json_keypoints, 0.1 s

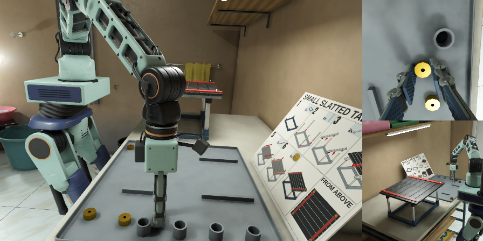R 426 -478 29, 0 0 -100, 15 -99 0, 26. Base. Camera 474 -890 362, -2 96 -28, 100 4 5
{"arm": {"points": [425.9, -478.4, 149.2, 422.2, -455.3, 29.3, 428.9, -500.7, 29.1]}, "base": [0.0, 0.0, 0.000]}

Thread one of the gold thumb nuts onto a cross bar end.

{"arm": {"points": [428.2, -470.3, 175.9, 424.7, -452.2, 55.9, 431.2, -487.9, 55.8]}, "base": [0.0, -0.2, 0.000]}
